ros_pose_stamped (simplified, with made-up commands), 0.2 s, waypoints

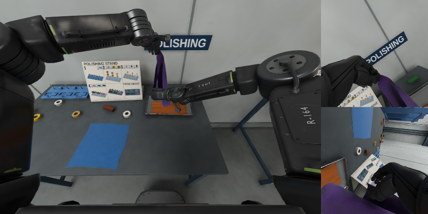R 608 17 204, 81 8 -58, -10 100 -1, 24, tips 13 21 104, 18 58 105, 3 58 105, -10 58 102, -23 60 92. L 658 13 427, 36 -19 -91, -93 4 -37, 0, tips 13 -39 104, 19 -46 107, 4 -37 104, -11 -38 102, -23 -40 91. Base. Head 0 48. Camera 134 0 629, 67 0 -75, 0 -100 0
right_pose: {position: {x: 0.6082, y: 0.0171, z: 0.2036}, orientation: {x: -0.045, y: 0.887, z: 0.020, w: 0.459}}
right_gripper: {position: 0.0244}
right_thumb: {thumb_x: 0.0127, thumb_y: 0.0207, thumb_z: 0.1044}
right_index: {index_x: 0.0176, index_y: 0.0578, index_z: 0.1050}
right_middle: {middle_x: 0.0034, middle_y: 0.0575, middle_z: 0.1051}
right_ring: {ring_x: -0.0102, ring_y: 0.0581, ring_z: 0.1019}
right_little: {little_x: -0.0234, little_y: 0.0602, little_z: 0.0915}
left_pose: {position: {x: 0.6584, y: 0.0129, z: 0.4266}, orientation: {x: -0.665, y: 0.716, z: -0.198, w: 0.069}}
left_gripper: {position: 0.0000}
left_thumb: {thumb_x: 0.0130, thumb_y: -0.0391, thumb_z: 0.1039}
left_index: {index_x: 0.0187, index_y: -0.0462, index_z: 0.1067}
left_middle: {middle_x: 0.0037, middle_y: -0.0366, middle_z: 0.1042}
left_ring: {ring_x: -0.0108, ring_y: -0.0379, ring_z: 0.1020}
left_little: {little_x: -0.0235, little_y: -0.0399, little_z: 0.0913}
base: {forward: 0.0000, left: 0.0000, turn_left: 0.000}
head: {pan: -0.001, tilt: 0.838}

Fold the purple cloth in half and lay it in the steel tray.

right_pose: {position: {x: 0.6146, y: 0.0181, z: 0.1997}, orientation: {x: -0.045, y: 0.887, z: 0.020, w: 0.460}}
right_gripper: {position: 0.0242}
right_thumb: {thumb_x: 0.0129, thumb_y: 0.0216, thumb_z: 0.1043}
right_index: {index_x: 0.0176, index_y: 0.0570, index_z: 0.1055}
right_middle: {middle_x: 0.0034, middle_y: 0.0575, middle_z: 0.1052}
right_little: {little_x: -0.0233, little_y: 0.0601, little_z: 0.0915}
left_pose: {position: {x: 0.6580, y: 0.0128, z: 0.4268}, orientation: {x: -0.665, y: 0.717, z: -0.197, w: 0.069}}
left_thumb: {thumb_x: 0.0135, thumb_y: -0.0498, thumb_z: 0.0996}
left_index: {index_x: 0.0168, index_y: -0.0358, index_z: 0.1028}
left_middle: {middle_x: 0.0036, middle_y: -0.0354, middle_z: 0.1038}
left_little: {little_x: -0.0234, little_y: -0.0403, little_z: 0.0913}
base: {forward: -0.0002, left: 0.0000, turn_left: 0.000}
